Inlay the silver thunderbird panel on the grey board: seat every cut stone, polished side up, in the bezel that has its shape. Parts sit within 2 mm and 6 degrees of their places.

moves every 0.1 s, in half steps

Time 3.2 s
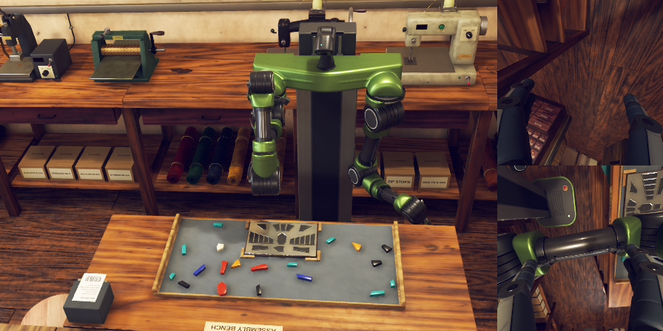C538 R495796691500600500487500401126t500425646i512574647m488574647e491822646 L651945669530588462518533592126t500575645i512426647m488426647e594903750

R500500502
R500498502 L500498502
R500492502e500494500 L500492502e500494500
R498484502e500486500 L500484502e500486500
R498476502e498478500 L500476502e500476500
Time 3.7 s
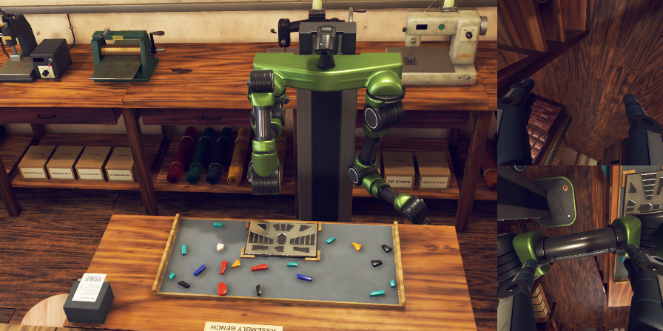C538 R495795691500600500487500401126t500425646i512574647m488574647e491821646 L651943669530588462518533592126t500575645i512426647m488426647e594902750

R499470504e500470500 L500468502e500468500
R500460502e500462500 L500460500e500460500
R500452502e500454500 L498452500e502452500
R500444502e500446500 L498444500e502448500
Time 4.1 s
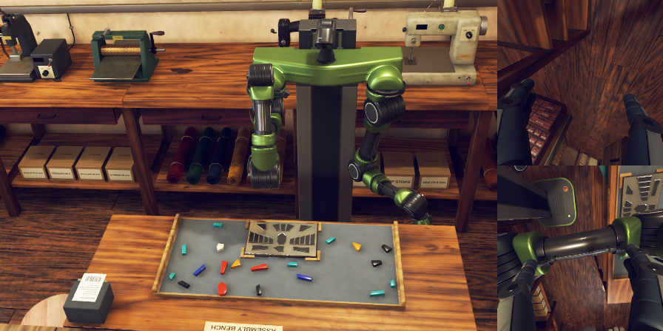C538 R495790691500600500487500401126t500425646i512574647m488574647e491815646 L651938669530588462518533592126t500575645i512426647m488426647e594896750

R500438502e500438500 L500436502e502446498
R501432504e500434500 L500432502e502446498
R501436504e500438500 L500436502e502446498
R500442502e500444500 L500442500e502446500
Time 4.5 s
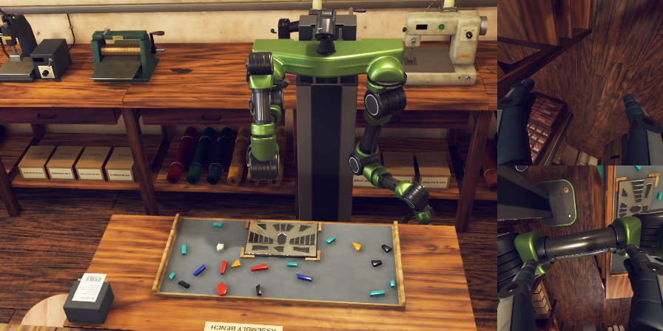C538 R495778691500600500487500401126t500425646i512574647m488574647e491805646 L650926669530588463518533593126t500575645i512426647m488426647e594887750

R498444502e500446500 L500444500e502446500
R498444502e498446500 L500444500e502446500
R498446502e498448500 L500446502e500446500
R500444502e500446500 L500444502e500446500
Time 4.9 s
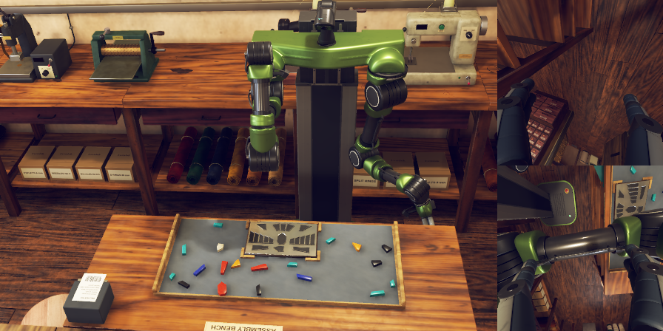C538 R495769691500600500487500401126t500425646i512574647m488574647e491796646 L651918669530588462518533592126t500575645i512426647m488426647e594879750

R500446502e500448500 L500446502e500446500
R500444502e500446500 L500444502e500446500
R501446504e500448500 L500446502e500446500
R501446504e500448500 L500446502e500446500
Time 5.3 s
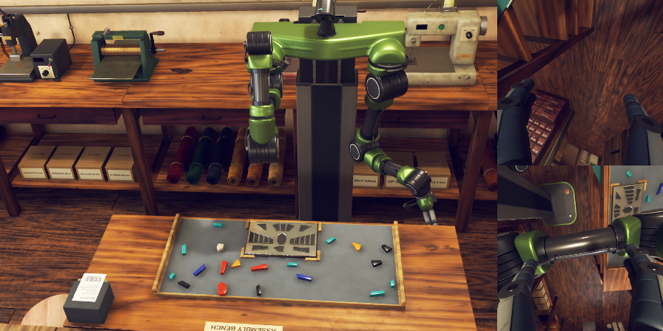C538 R495760691500600500487500401126t500425646i512574647m488574647e491787646 L651909669530588462518533592126t500575645i512426647m488426647e594870750

R499446504e500448500 L498446502e500446500
R498446502e500450500 L498446500e502446500
R498444502e498446500 L500444500e502446500
R500444502e500446500 L500444500e502444498
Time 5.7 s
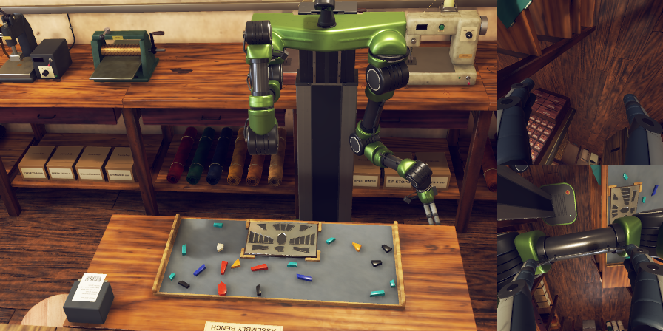C538 R495752691500600500487500401126t500425646i512574647m488574647e491778646 L650900669530588463518533592126t500575645i512426647m488426647e594861750

R500444502e500446500 L500444502e500444500
R500446502e500448500 L500444502e500444500
R501442504e500444500 L500442502e500444500
R499442504e500444500 L500442502e500444500
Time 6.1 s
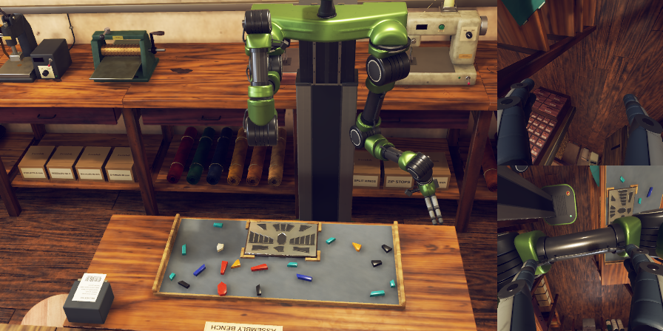C538 R495742691500600500487500401126t500425646i512574647m488574647e491769646 L651891669530588462518533592126t500575645i512426647m488426647e594852750

R499444504e500446500 L500444502e500444500
R498444502e500446500 L500442502e502444500
R500444502e500446500 L498444502e500444500
R500442502e500444500 L500442502e502444500
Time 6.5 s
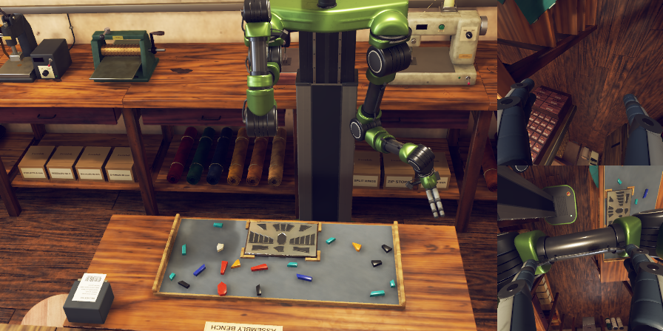C538 R495733691500600500487500401126t500425646i512574647m488574647e491760646 L651882669530588463518533592126t500575645i512426647m488426647e594843750

R500444502e500446500 L500444502e500444500
R501444504e500446500 L500444502e502444500
R501444504e500446500 L500442502e502444500
R501442504e500444500 L498442502e502444500
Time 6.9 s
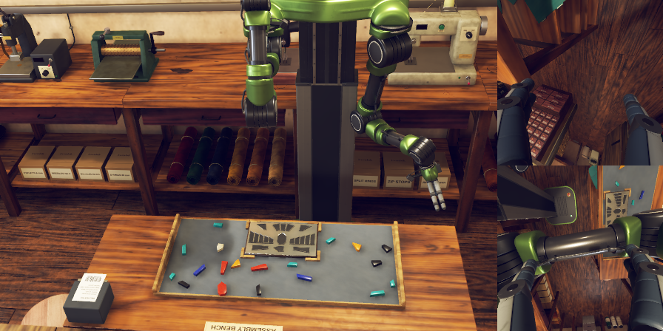C538 R495724691500600500487500401126t500425646i512574647m488574647e491751646 L651873669530588463518533592126t500575645i512426647m488426647e594834750

R498444502e500446500 L498444502e502444500
R498442502e498444500 L500442500e502444500
R498442502e498444500 L500442500e502444498
R500442502e500444500 L500442502e502444498
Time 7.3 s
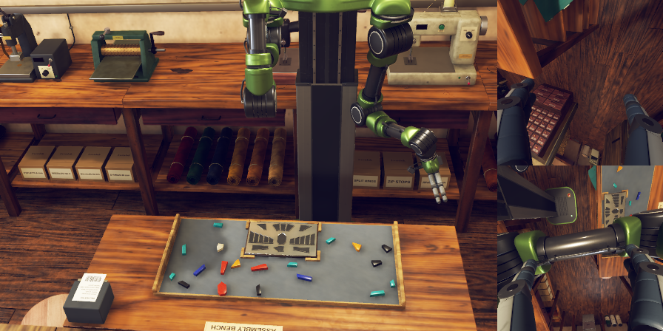C538 R495715691500600500487500401126t500425646i512574647m488574647e491742646 L650864669530588463518533592126t500575645i512426647m488426647e594824750

R501444504e500446500 L500444502e500444500
R501442504e500444500 L500442502e500444500
R501442504e500444500 L500442502e502444500
R499442504e500444500 L500442502e502444500
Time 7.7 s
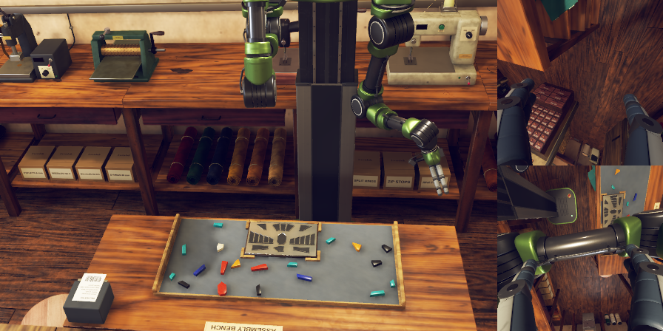C538 R495706691500600500487500401126t500425646i512574647m488574647e491733646 L651854669530588462518533592126t500575645i512426647m488426647e594815750

R498446502e500450500 L500446502e500444500
R498452502e498456500 L500452502e500444500
R500462502e500464502 L498460502e500448502
R501470504e500472502 L498470502e500460502
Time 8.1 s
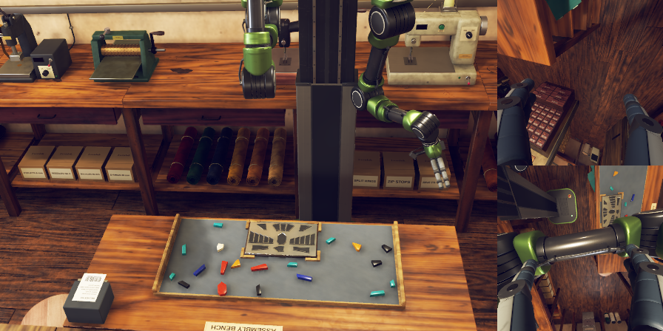C538 R495699691500600500487500401126t500425646i512574647m488574647e491725646 L651847669530588462518533592126t500575645i512426647m488426647e594806750

R501478504 L498478502e500474500
L500486502
hold
hold
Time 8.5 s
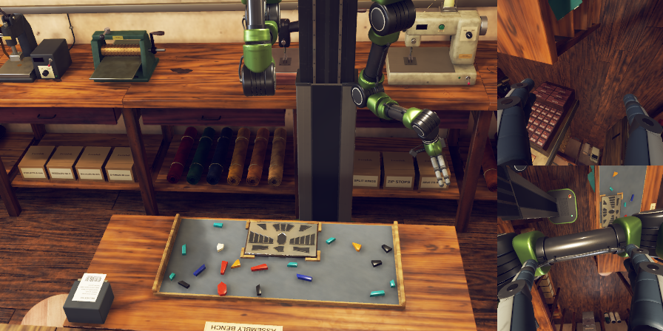C538 R495697691500600500487500401126t500425646i512574647m488574647e491722646 L651845669530588463518533592126t500575645i512426647m488426647e594803750

hold
hold
R490504502510496506500t500506500i500494500m500494500 L502496498505506497500t500493500i500507500m500507500
R482512500523492511500t500512500i500488500m500488500 L504494491513510495500t500488500i500512500m500512500
R468522495539484520500t500511500i500489500m500489500 L503490485513512495500t500488500i500512500m500512500
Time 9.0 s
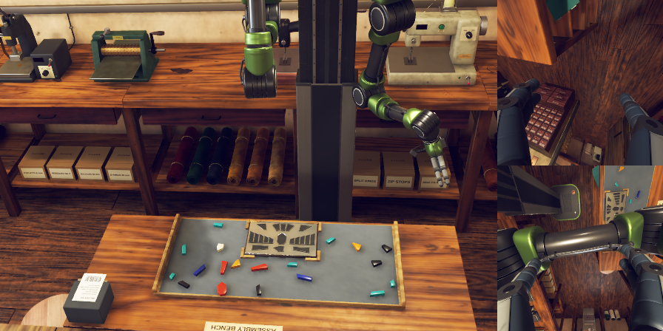C538 R493698691496600507489507401114t500434646i512565647m488565647e492725646 L651845668530589465522529593114t500566646i512435647m488435647e595803749

R459530489551478528500t500511499i500490499m500490499 L502486481508508498500t500489500i500511500m500511500
R444536478565470537500t500511499i500489499m500489499 L492484475493502508500t500489500i500511500m500511500
R433542468573462543500t500511500i500489500m500489500 L482480465479496517500t500489500i500511500m500511500
R425544455580454548500t500512500i500488500m500488500 L470480455471500527500t500489500i500511500m500511500
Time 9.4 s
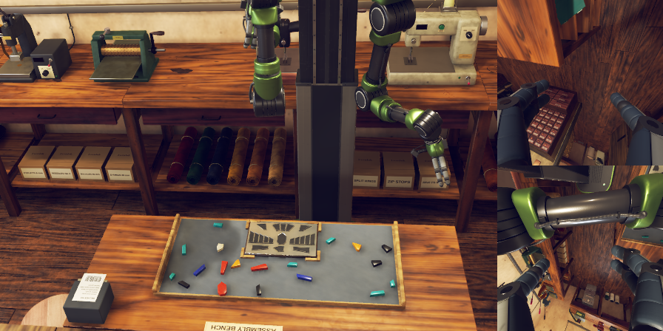C538 R484704687473588540501541409088t500447645i512552647m488552647e498744651 L649842663525589461522534592088t500553646i512448647m488448647e597804746

R420546444581450552500t500513500i500487500m500487500 L458482450470508533500t500489500i500511500m500511500
R419546432581446552500t500512500i500488500m500488500 L448486448473512537500t500489500i500511500m500511500
R421548421579442552500t500512500i500488500m500488500 L438490450476514538500t500489500i500511500m500511500
R425552410577440551500t500512500i500488500m500488500 L431490458476510538500t500489500i500512500m500512500
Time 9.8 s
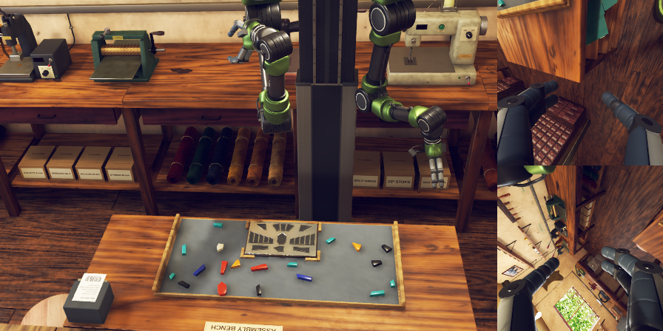C538 R470710677438552559506578438059t500462646i512538647m488538647e503771666 L640840654505585447518551584062t500540646i512461647m488461647e597805744

R427554401574440549500t500512500i500488500m500488500 L425492465478508540500t500488500i500512500m500512500
R430560395571438546500t500512500i500488500m500488500 L421492474480504539500t500488500i500512500m500512500
R431564392569436544500t500512500i500488500m500488500 L418492479484502540500t500487500i500513500m500513500
R435570389566436541500t500502500i500499500m500499500 L417492484490498537500t500494500i500505500m500505500
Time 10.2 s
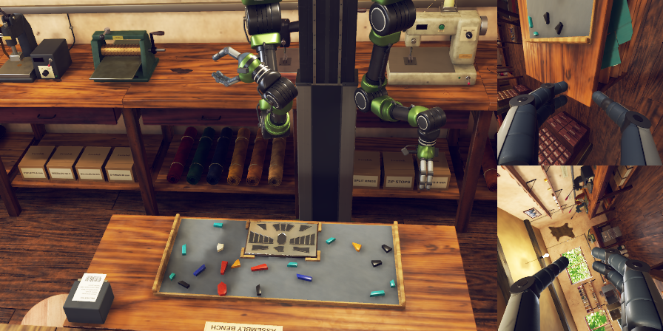C538 R458719659411509545498597476031t500476646i512524647m488524647e502791687 L627839649486578439507562578033t500525646i512475647m488475647e596805745

R438576387565434537500t500504499i500497499m500497499 L415494488495498534500t500495499i500504499m500504499
R444582383564434531500t500502500i500498500m500498500 L415496488498496529500t500496500i500504500m500504500
R450590382563434527500t500505499i500496499m500496499 L413498486502496526500t500497499i500503499m500503499
R454596383562434521500i500497500m500497500 L413498488505496521500t500497499i500503499m500503499
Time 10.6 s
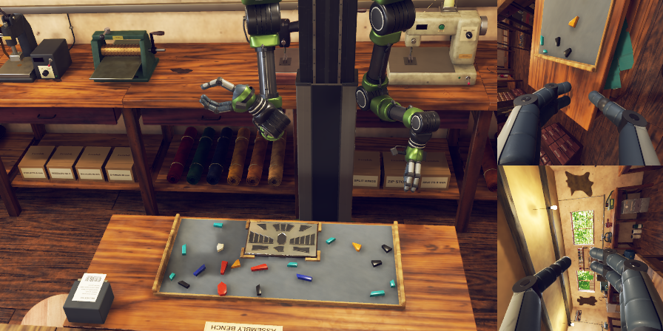C538 R449731639402482510483598508026t500479645i512522646m488522646e498801707 L613839646476574438495563577025t500521645i512479646m488479646e598804746

R459600386561434517500t500500501i500501500m500501500 L414498490507494521500t500499500i500501500m500501500
R463606389560434511500t500502500i500499500m500499500 L413498495509490521500t500497499i500502500m500502500
R467610395559434506500t500501501i500498501m500498501 L414500498511488522500
R472616400560436501500t500502499i500499500m500499500 L414502498510490526500t500499500i500500501m500500501
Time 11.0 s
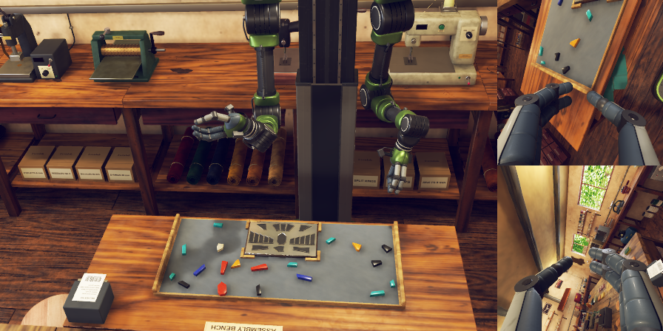C538 R443749620407480468470590531023t500480645i512521647m488521647e495806723 L599839645471575440484558580020t500518644i512481646m488481646e601804747

R477620407561438497500t500503499i500498500m500498500 L415504494510494528500t500498500i500501500m500501500
R483626416562440493500t500499500 L418504483511498530500t500501501
R489628423563442488500t500499501 L421504474510502528500i500501500m500501500
R494632436564444484500 L421506468512504528500
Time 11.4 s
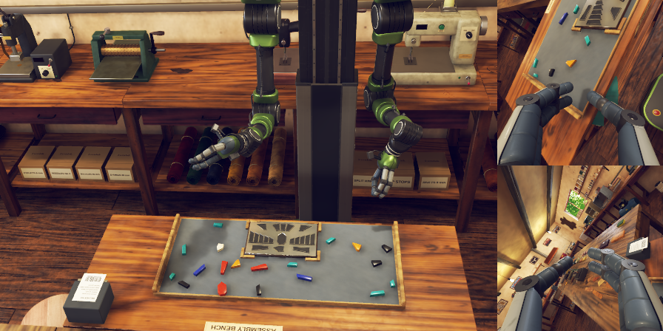C538 R441770604423500436460578549022t500480645i512519646m488519646e494807730 L585839642460573444474550583020t500519645i512481646m488481646e604805744

R497636447567446479500 L423506466514508528500
R503642467571448476500 L429506466514508528500
R506646482574452473500 L436504469514510526500
R510648500576456471500 L445506475513508522500
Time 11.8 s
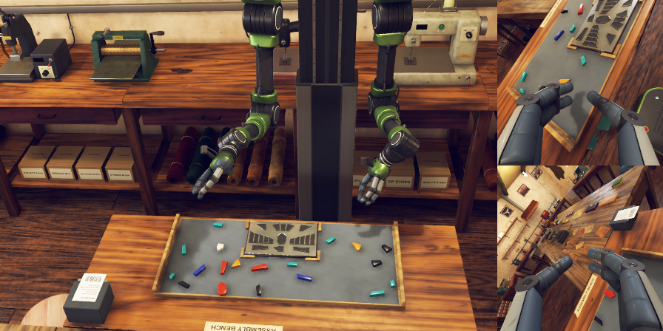C538 R442794598446537424453561563022t500480646i512519646m488519646e493807730 L573841637447570452471539588021t500519645i512481647m488481647e606807735

R515646513579458468500 L453506482512508518500
R521640528583462465500 L469504488509506512500
R524634544586464465500
R526624562589466466500
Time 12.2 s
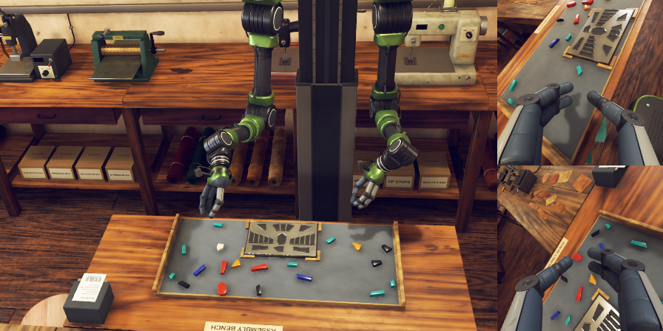C538 R446818602472576441447539575022t500480646i512519646m488519646e489806725 L568841635441569457472533590021t500519645i512481647m488481647e606807729

R527612578591468466500
R527592586587472469500
R525570587579476470500
R521548577569482477500
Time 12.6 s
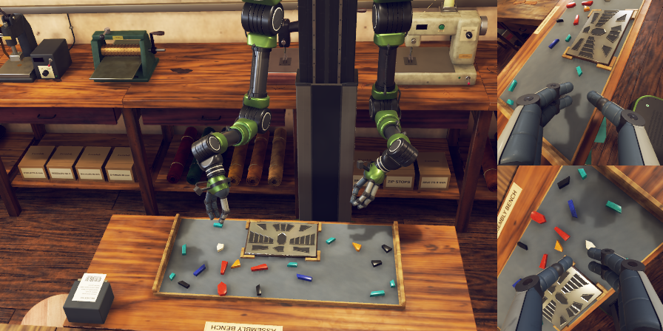C538 R450834616493598480439512579022t500480646i512519646m488519646e484803716 L568841635441568457472532590021t500519645i512481647m488481647e606807729

R517530566553486482500
R510516545534490488500
hold
R502500510508498498500
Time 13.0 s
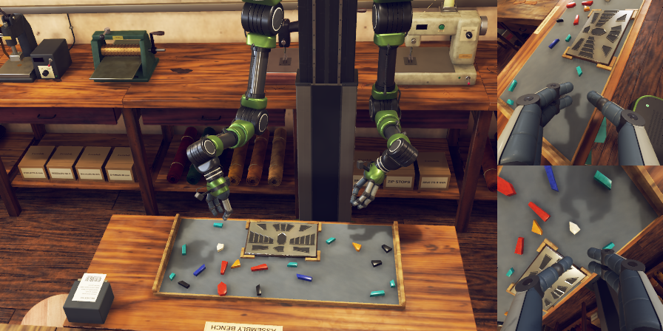C538 R452837623500600499436501577022t500480646i512519646m488519646e481802712 L568841635441568457472532590021t500519645i512481647m488481647e606807729

hold
hold
hold
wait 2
R501498504
